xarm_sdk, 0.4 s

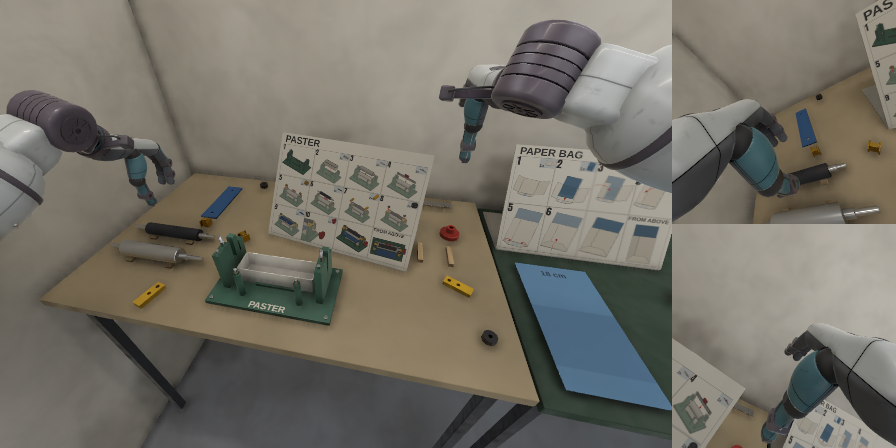R 779 -347 1155, 46 -17 -87, 82 -30 49, 119, tips 21 -14 152, 30 130 154, 6 130 155. L 887 366 990, 9 -1 -100, -99 12 -9, 65, tips 22 -16 153, 30 -101 155, 6 -102 155. Base. Head -7 39. Camera 234 -10 1359, 77 -9 -63, -11 -99 0
right.set_servo_cartesian([779.2, -346.8, 1155.0, 150.5, 0.2, 69.9])
right.set_gripper_position(850)
right.move_thumb(21.3, -13.6, 151.9)
right.move_index(29.9, 129.6, 153.6)
right.move_middle(5.8, 130.3, 154.5)
left.set_servo_cartesian([887.1, 365.6, 989.5, -175.0, -0.2, -96.7])
left.set_gripper_position(467)
left.move_thumb(21.7, -15.6, 153.5)
left.move_index(30.0, -100.5, 154.7)
left.move_middle(6.3, -102.3, 154.6)
base.move(0.0, 0.0, 0.0)
head.move(-6.5, 38.8)

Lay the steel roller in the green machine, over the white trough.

right.set_servo_cartesian([779.0, -346.4, 1155.5, 150.4, 0.2, 69.9])
right.move_thumb(21.2, -13.5, 151.9)
right.move_index(30.0, 129.5, 153.6)
right.move_middle(5.7, 130.2, 154.5)
left.set_servo_cartesian([839.7, 420.1, 905.6, -166.6, -0.3, -107.2])
left.set_gripper_position(454)
left.move_thumb(21.5, -16.3, 153.5)
left.move_index(30.0, -99.4, 154.7)
left.move_middle(6.3, -100.3, 154.6)
base.move(0.1, 0.2, 0.0)
